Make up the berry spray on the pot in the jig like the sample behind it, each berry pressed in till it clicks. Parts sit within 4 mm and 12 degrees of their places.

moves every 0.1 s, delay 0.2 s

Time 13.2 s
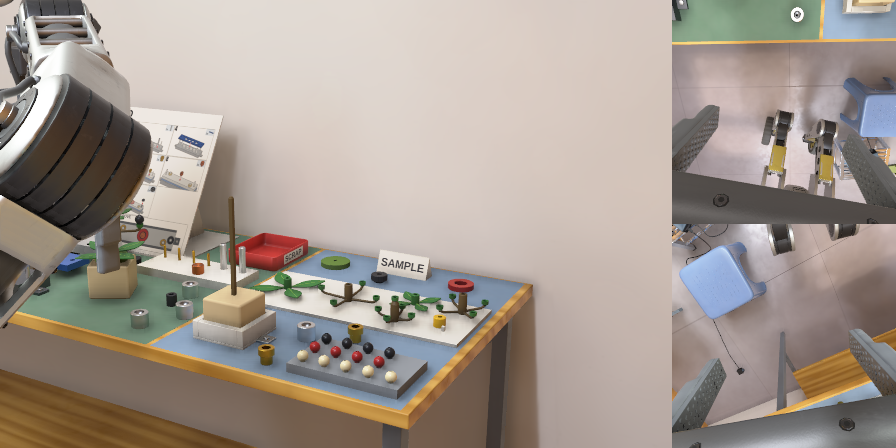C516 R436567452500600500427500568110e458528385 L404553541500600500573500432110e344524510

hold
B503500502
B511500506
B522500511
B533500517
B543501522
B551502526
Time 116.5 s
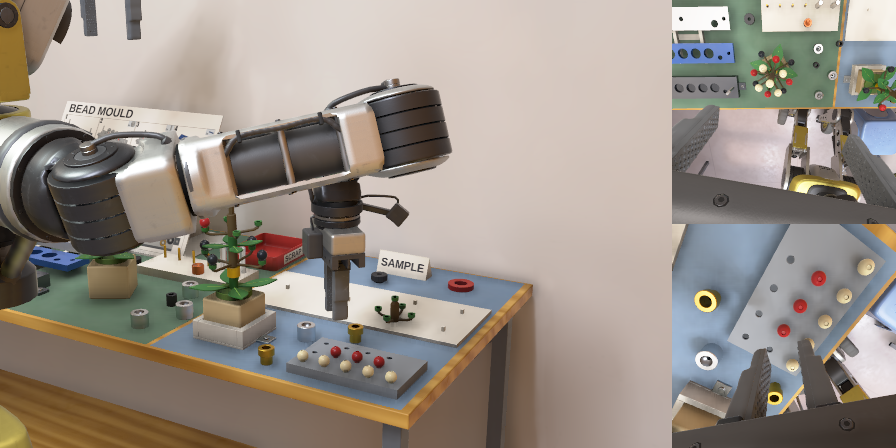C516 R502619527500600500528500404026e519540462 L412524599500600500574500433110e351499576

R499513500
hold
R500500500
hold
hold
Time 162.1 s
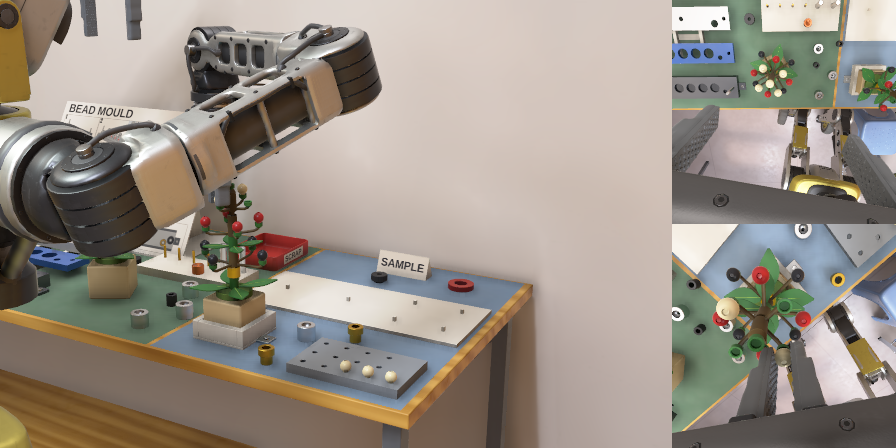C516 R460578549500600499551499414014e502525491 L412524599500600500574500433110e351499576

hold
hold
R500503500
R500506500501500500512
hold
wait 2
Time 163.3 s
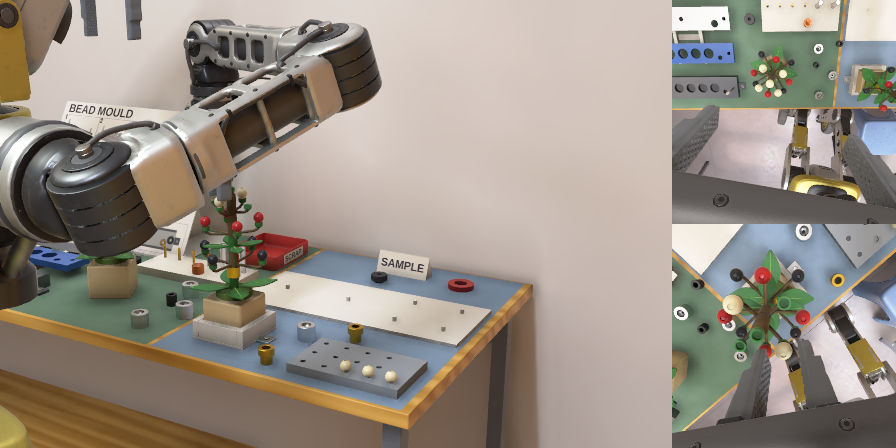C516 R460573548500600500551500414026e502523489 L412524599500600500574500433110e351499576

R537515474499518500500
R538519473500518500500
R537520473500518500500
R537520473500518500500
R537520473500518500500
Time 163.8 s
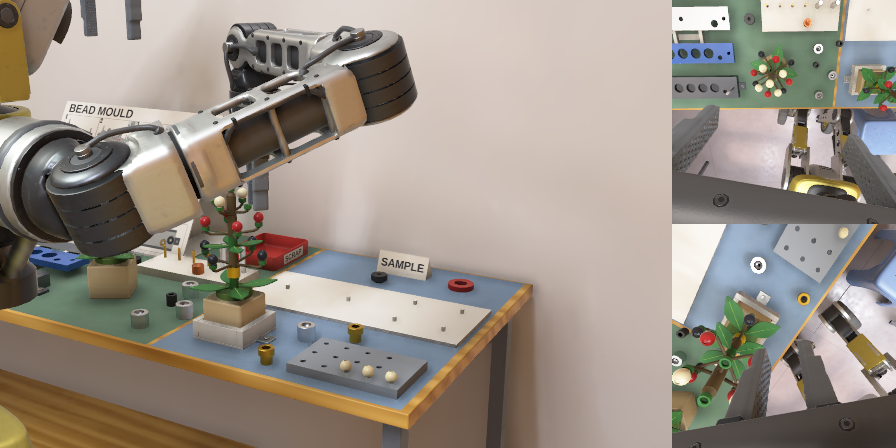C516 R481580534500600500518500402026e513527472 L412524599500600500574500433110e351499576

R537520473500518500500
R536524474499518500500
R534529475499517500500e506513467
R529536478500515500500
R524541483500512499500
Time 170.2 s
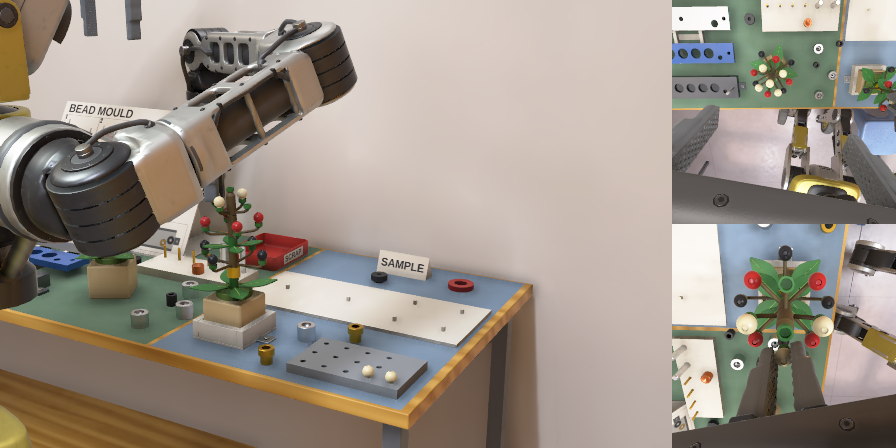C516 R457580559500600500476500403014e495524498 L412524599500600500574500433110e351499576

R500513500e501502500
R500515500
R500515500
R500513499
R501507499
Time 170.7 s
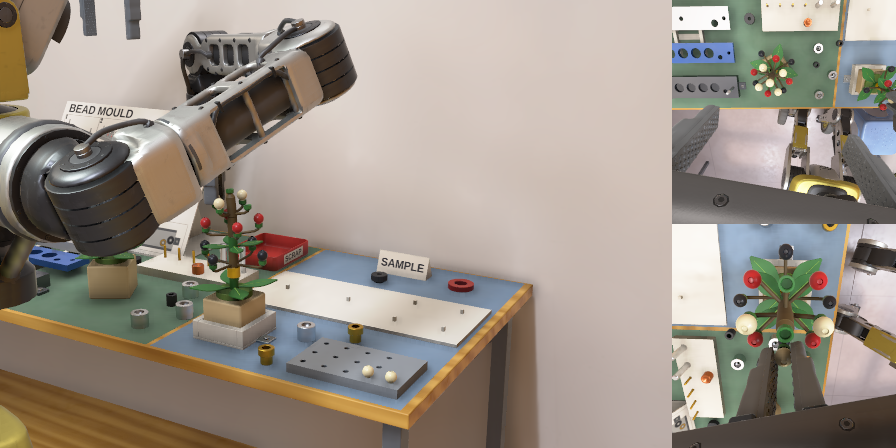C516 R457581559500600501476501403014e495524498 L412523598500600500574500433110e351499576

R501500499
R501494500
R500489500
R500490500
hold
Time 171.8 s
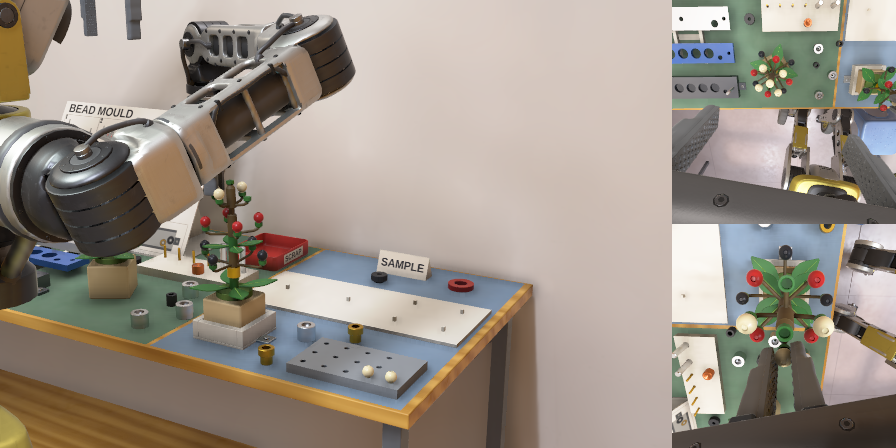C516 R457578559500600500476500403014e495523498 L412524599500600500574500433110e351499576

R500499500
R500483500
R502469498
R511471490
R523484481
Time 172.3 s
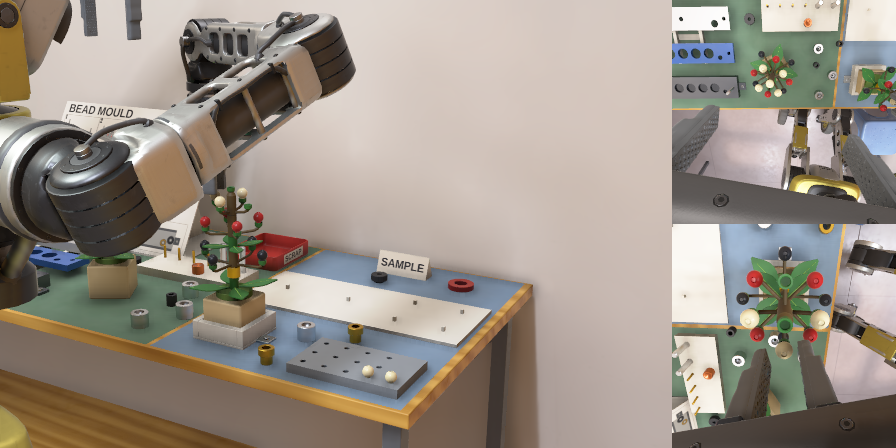C516 R457573559500600500476500403026e494520497 L412524599500600500574500433110e351499576

R531503475
R534519472
R535528471
R535529471
R534528471
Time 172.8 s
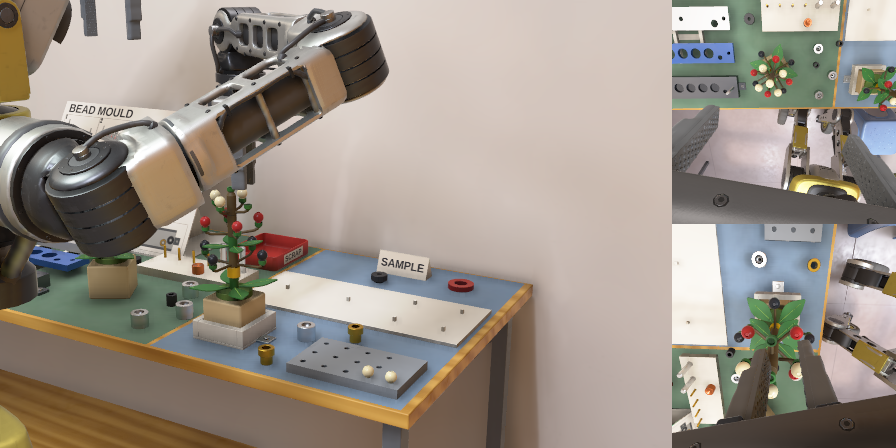C516 R473576546500600500476500403026e507523482 L412524599500600500574500433110e351499576

R534528470
R535528471
R535529471
R535528471
R535528470
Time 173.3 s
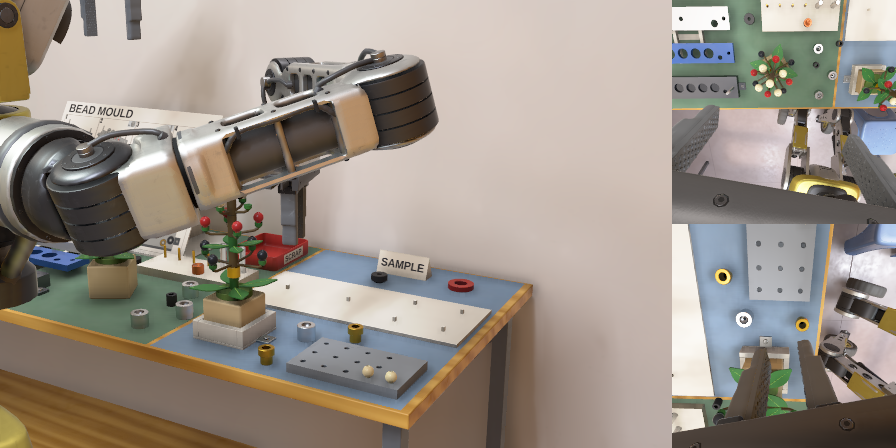C516 R491591530500600500476500403026e517532463 L412524599500600500574500433110e351499576

R535528471
R533530472e503514467
R529535475e501513474
R524539480
R515544488
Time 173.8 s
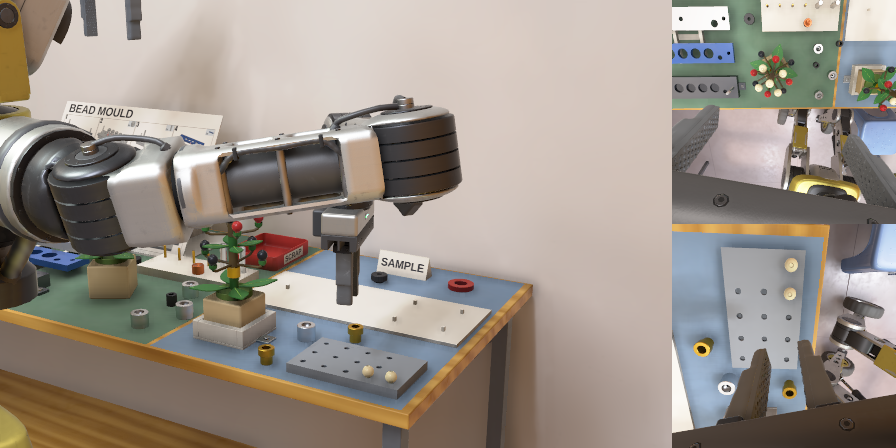C516 R509608515500600500476500403026e520541444 L412524599500600500574500433110e351499576

R507545495
R502536499
R500524500
R499512501
hold
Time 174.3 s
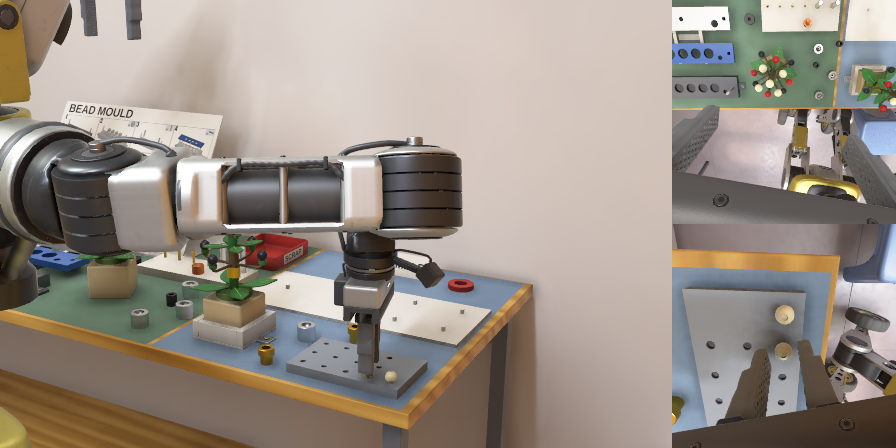C516 R513628511500600500476499403026e520549444 L412524599500600500574500433110e351499576

hold
R500500500
hold
hold
R500500500500500500487
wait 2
R500500500500500500497
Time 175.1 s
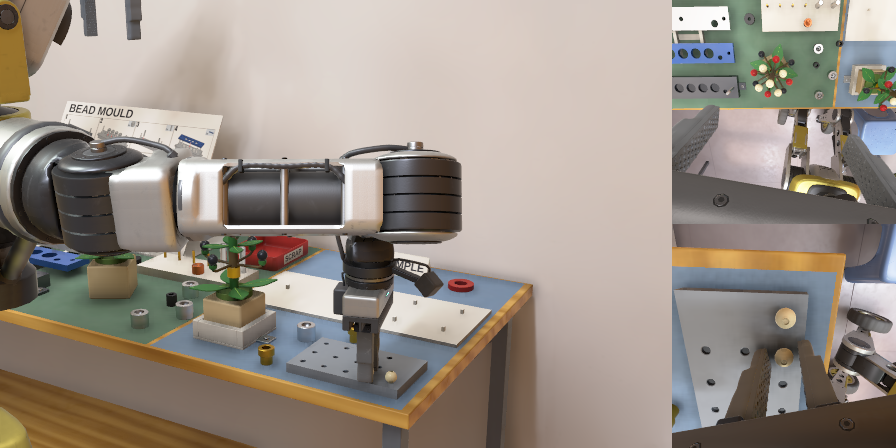C516 R513629511500600500476500403014e520550444 L412524599500600500574500433110e351499576

R499491501
R498474502
R492462508
R482460517e499480515
R473462524e499480524
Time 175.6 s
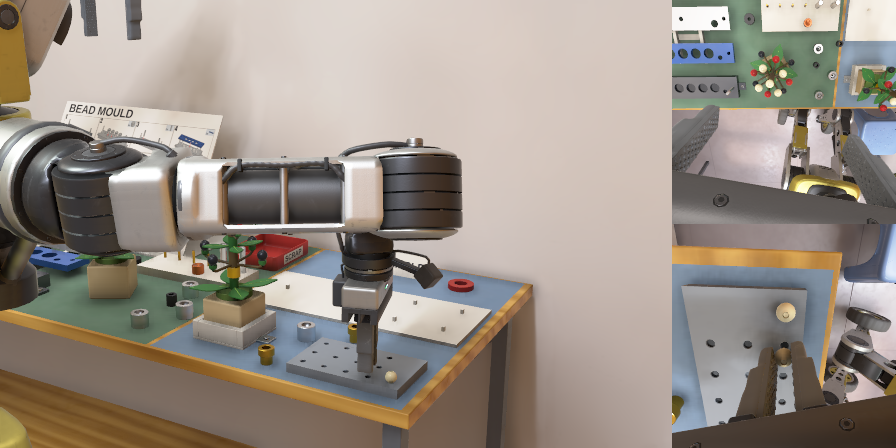C516 R512621512500600500476500403014e520546444 L412524599500600500574500433110e351499576

R470464527e498483529
R469465529e496483532
R469466529e493481534
R469466529
R469466529
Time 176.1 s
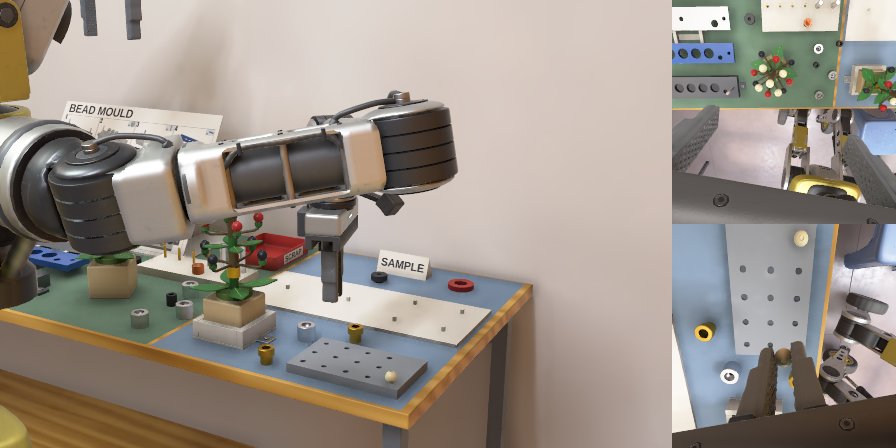C516 R496600527500600500476500403014e518536460 L412524599500600500574500433110e351499576

R469466529
R469466529
R469466529
R469466529
R472475525501500500493
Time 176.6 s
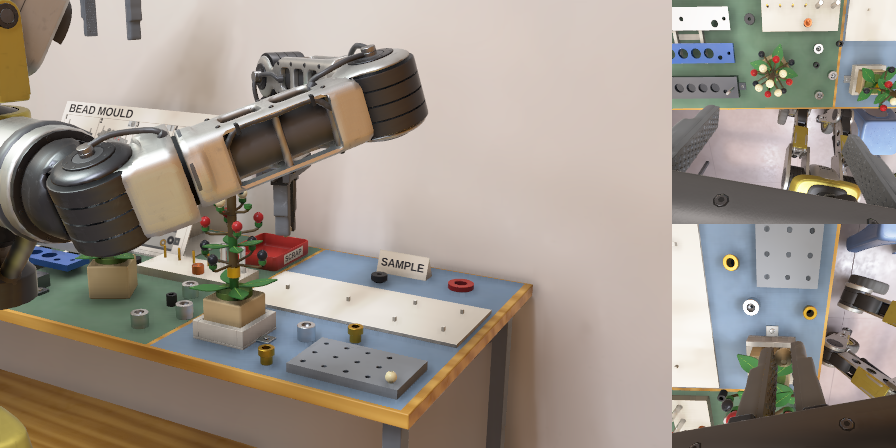C516 R481583541500600499476499403014e510526478 L412524599500600500574500433110e351499576

R478490520
R487501512
R495502505
R500501501
hold
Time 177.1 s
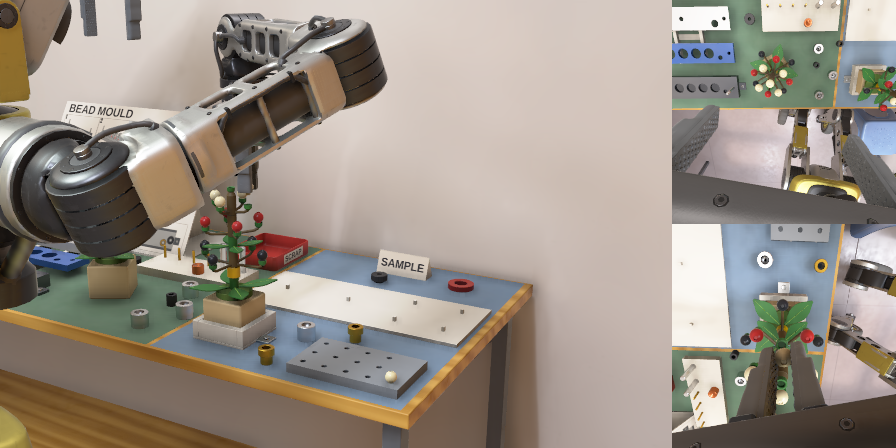C516 R469575552500600500476500403014e503523488 L412524599500600500574500433110e351499576

hold
hold
R501500500
R501502500
R501511500
R500519500
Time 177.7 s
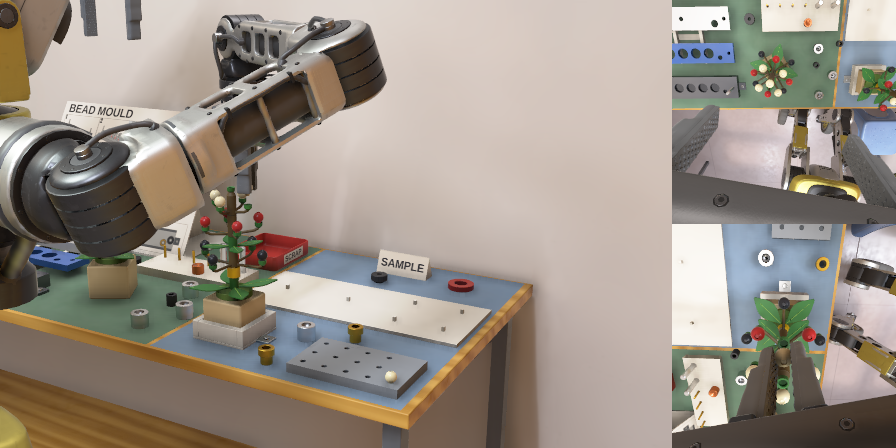C516 R470575552500600500476500403014e503523488 L412524599500600500574500433110e351499576

R500514500
R500505500
hold
hold
hold
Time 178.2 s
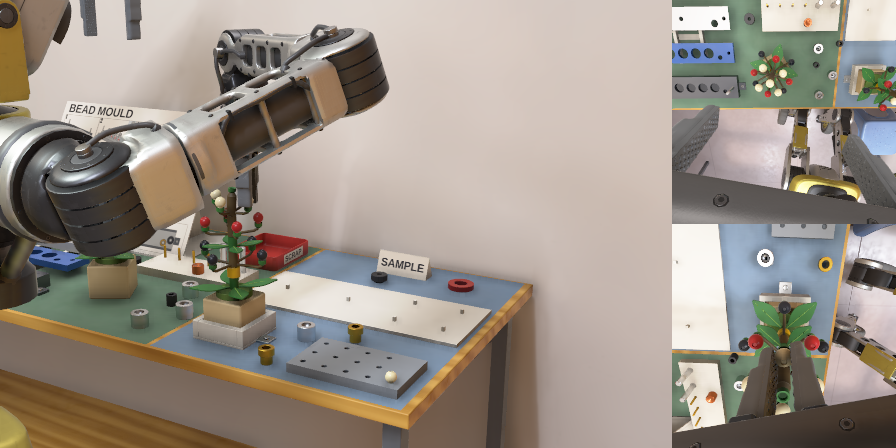C516 R470580552500600501476501403014e504525488 L412524599500600500574500433110e351499576

hold
R500506500
R500510500
R501513500
R501516500
R501516499
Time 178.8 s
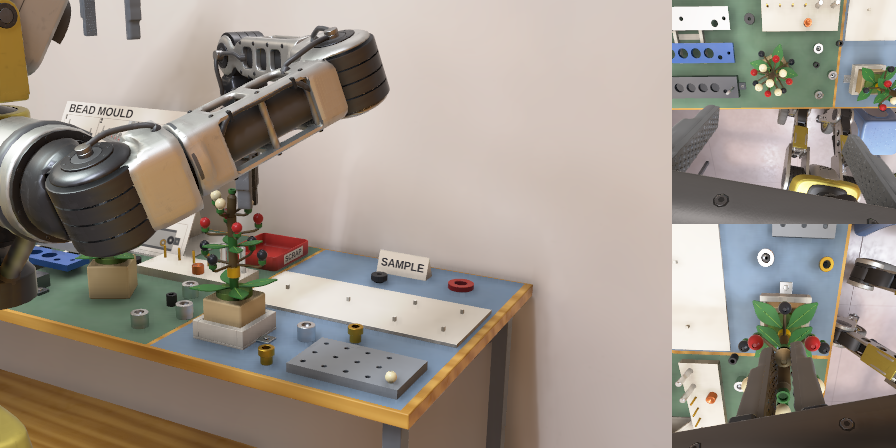C516 R470581552500600501476501403014e504526488 L412523599500600500574500433110e351499576

R500514499
R500507500
R500500500
R500494500
R500489500
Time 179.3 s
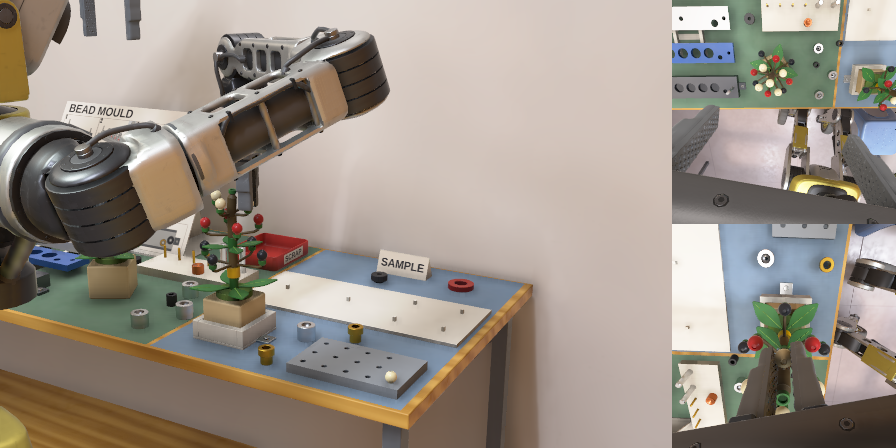C516 R470581552501600500476501403014e504526488 L412524599500600500574500433110e351499576

R500490500
hold
hold
hold
hold
R500503500
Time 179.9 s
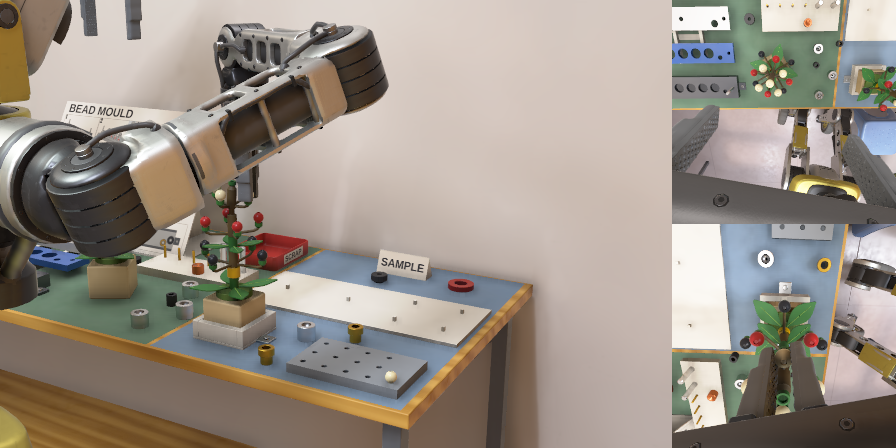C516 R470578552500600500476500403014e504525488 L412524599500600500574500433110e351499576

R500506500500500500512
hold
hold
hold
R500498500
R501485499
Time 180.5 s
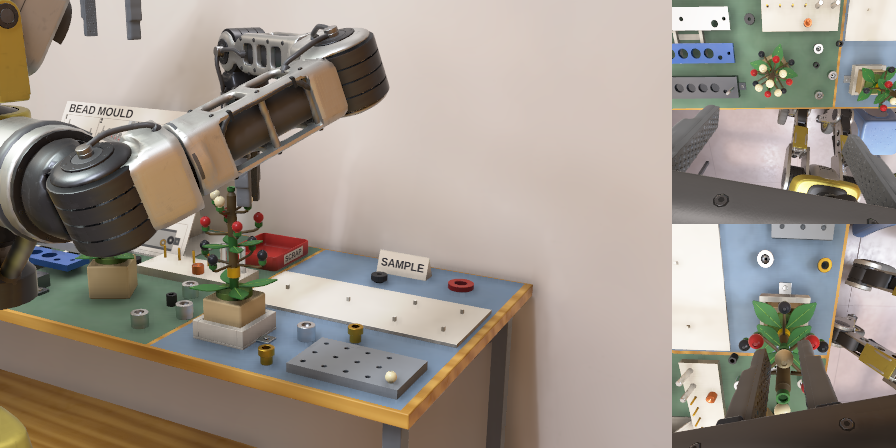C516 R470580552500600500476500403026e504525488 L412524599500600500574500433110e351499576

R504474497
R515488487
R527511476
R533525471e523511465
R533528471
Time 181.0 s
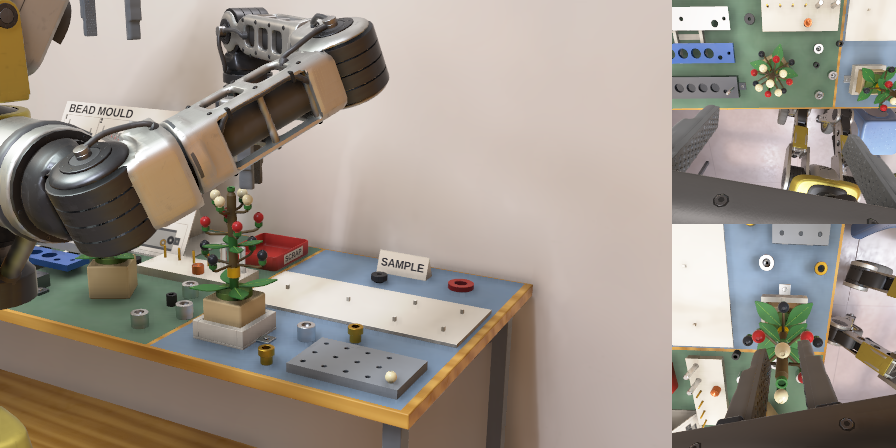C516 R476575547500600500476501403026e508524482 L412524599500600500574500433110e351499576

R532529472
R532529471
R533529471
R532529472
R532529472
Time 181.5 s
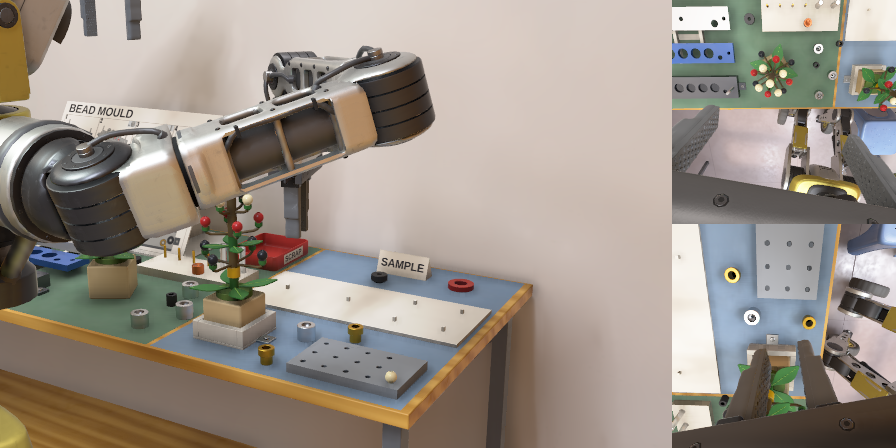C516 R492589532500600500476500403026e517533462 L412524599500600500574500433110e351499576

R532529471
R533529471
R532529472
R531530473e500512472
R529532475e499512477
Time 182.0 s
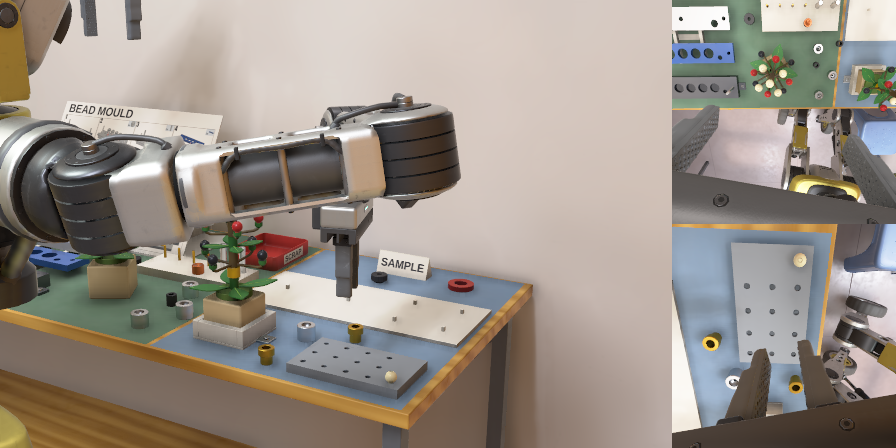C516 R509605517500600500476500403026e520542444 L412524599500600500574500433110e351499576

R521537482e499513486
R511541490e500512497
R504533496e501511503
R501522499
R500512500
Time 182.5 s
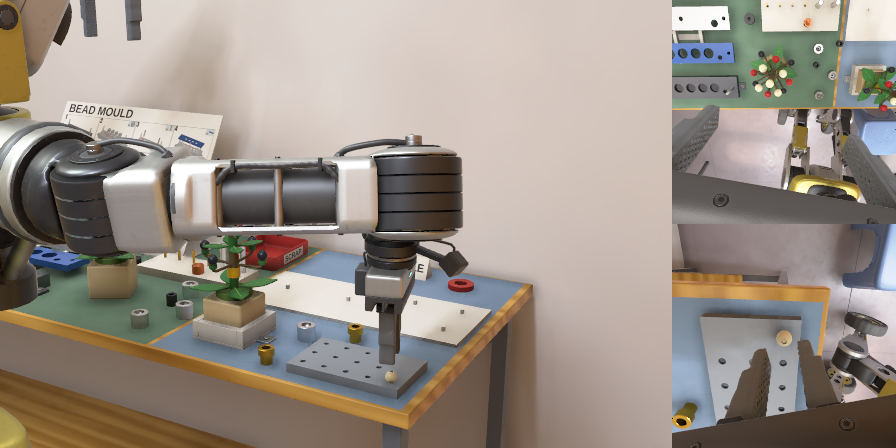C516 R520624507500600500477500403026e520549438 L412524599500600500574500433110e351499576

hold
hold
hold
hold
hold
R500500501
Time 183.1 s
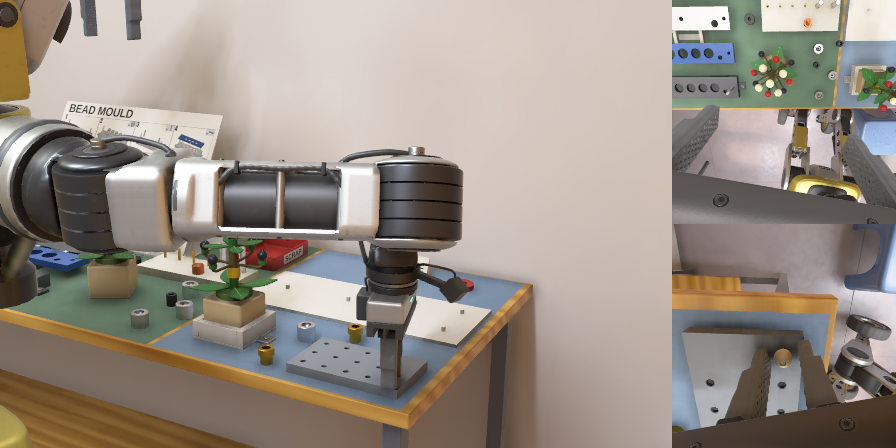C516 R520629507500600500476500403026e520550439 L412524599500600500574500433110e351499576

hold
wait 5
R500500500500500500487
hold
hold
R500500500500500500497
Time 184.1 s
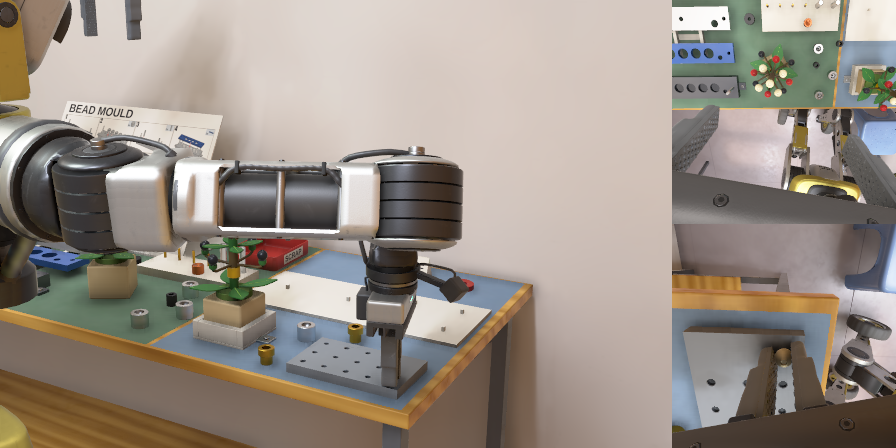C516 R520629507500600500476500403014e520550439 L412524599500600500574500433110e351499576

R500491500
R500476501
R496463504
R489457508
R482457515
R474463522e500481523
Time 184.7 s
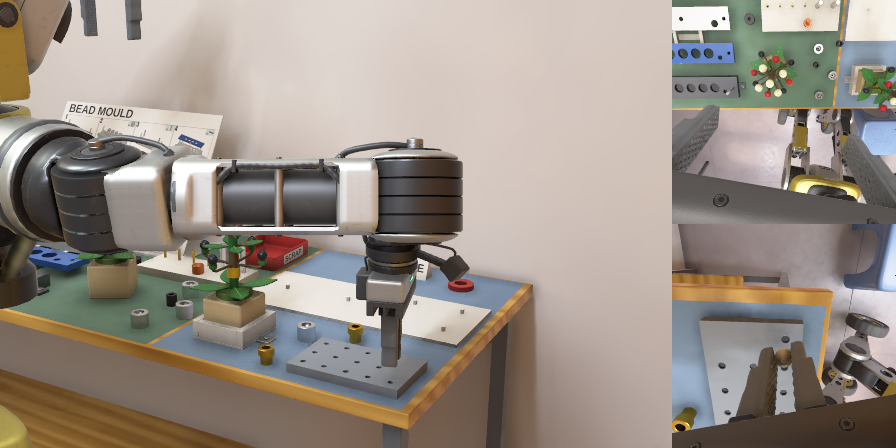C516 R518615509500600501476501403014e520546438 L412524599500600500574500433110e351499576

R469469526
R467472527
R466472528
R466473528
R467472528
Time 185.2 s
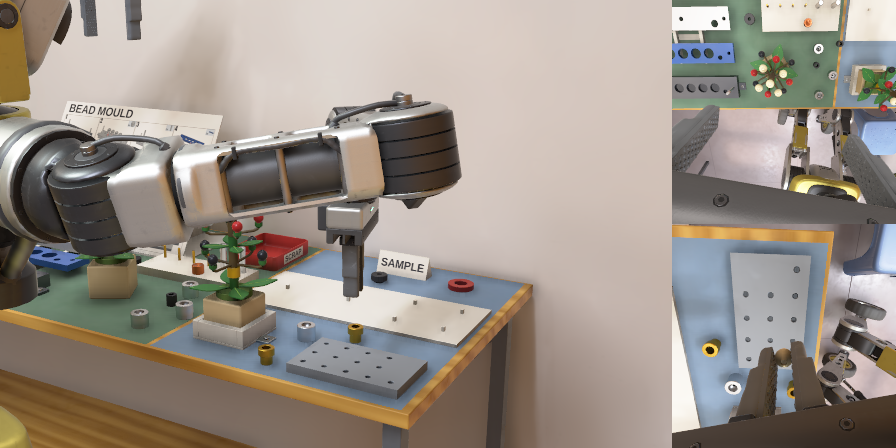C516 R504599521501600500476500403014e519537453 L412524599500600500574500433110e351499576

R467472528
R466472528
R466473528
R467473528
R467473528e478481534
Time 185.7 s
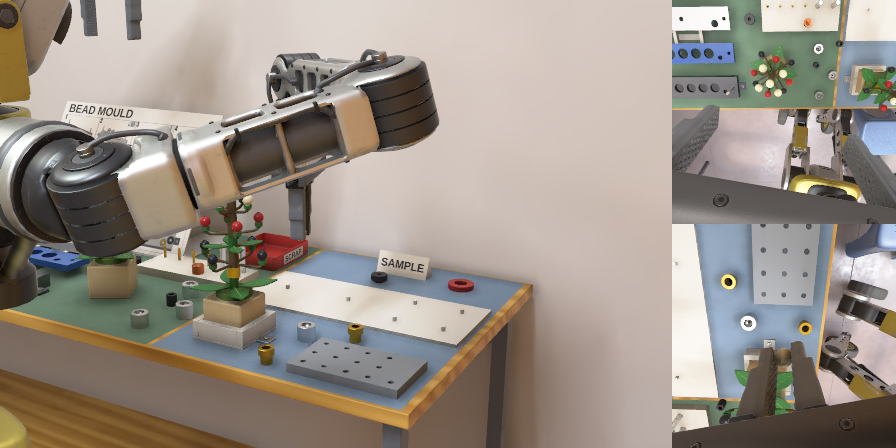C516 R484582538501600500476500403014e513528472 L412524599500600500574500433110e351499576

R466473528
R466472528
R471480524500500501493
R478495519
R487504511
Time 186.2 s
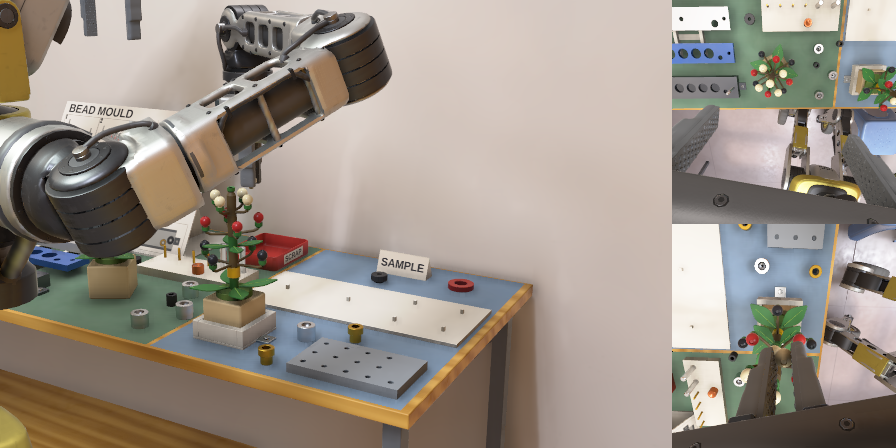C516 R467568553500600500476500403014e501519489 L412524599500600500574500433110e351499576

hold
R500501501
hold
hold
hold
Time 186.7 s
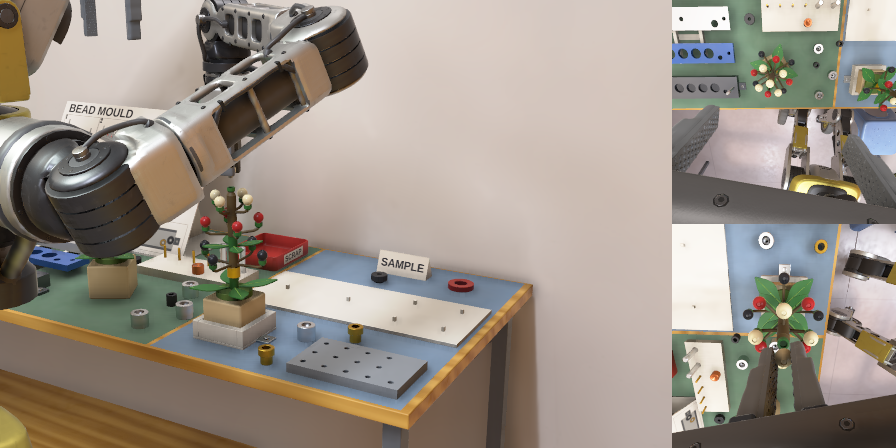C516 R463569556500600500476500403014e498520492 L412524599500600500574500433110e351499576

hold
R500502500
R500511500
R500519500
R500515500
hold
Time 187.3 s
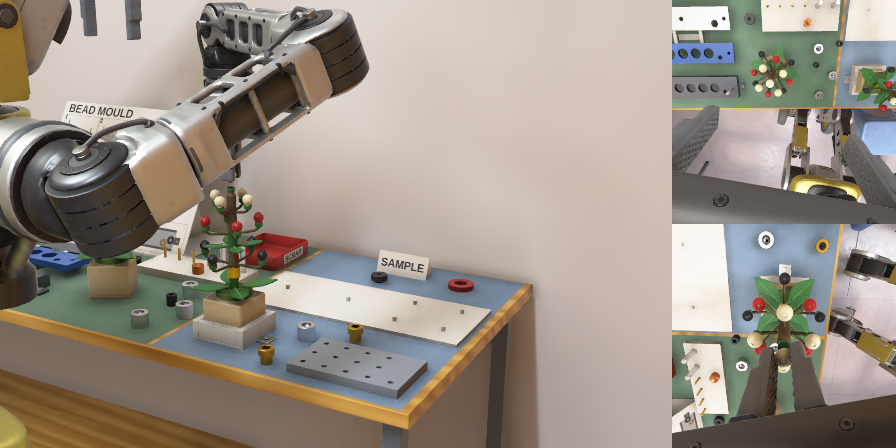C516 R463574556500600500476500403014e499522493 L412524599500600500574500433110e351499576

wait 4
R500505500
R500509500
R500512500
R500514500
R500514499499500500500
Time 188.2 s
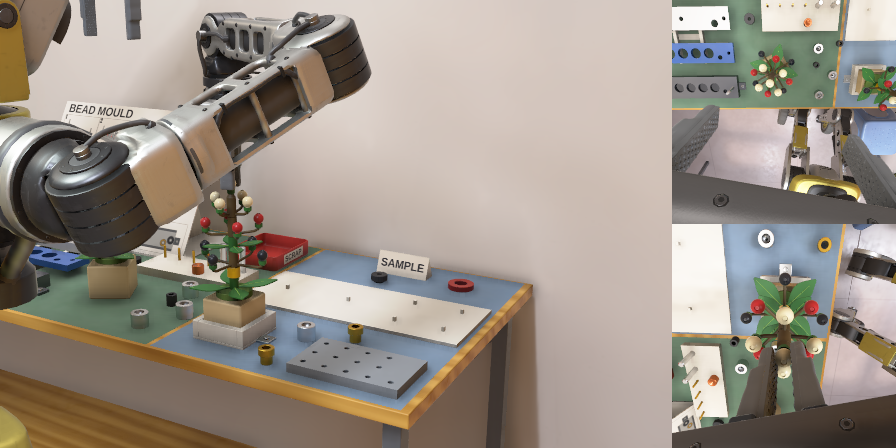C516 R463575556500600501476501403014e499522493 L412523599500600500574500433110e351499576

R501513499
R501508499
R501502499
R500497499
R500492499
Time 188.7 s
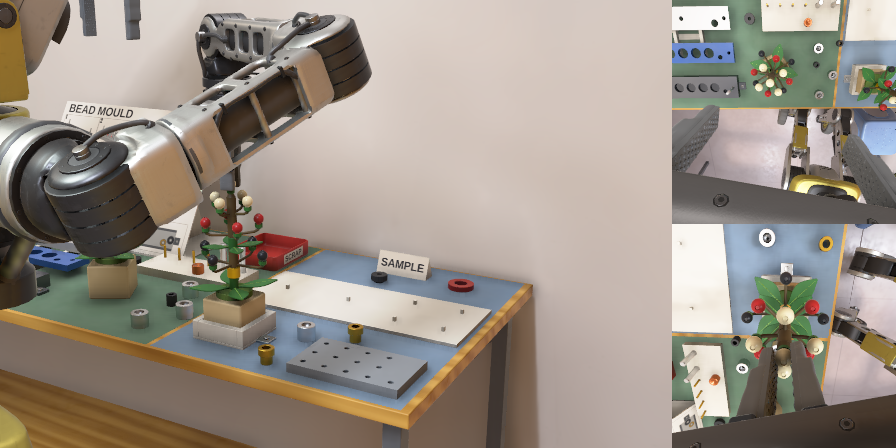C516 R463574556500600501476501403014e499522493 L412524599500600500574500433110e351499576

R500492500
hold
hold
hold
hold
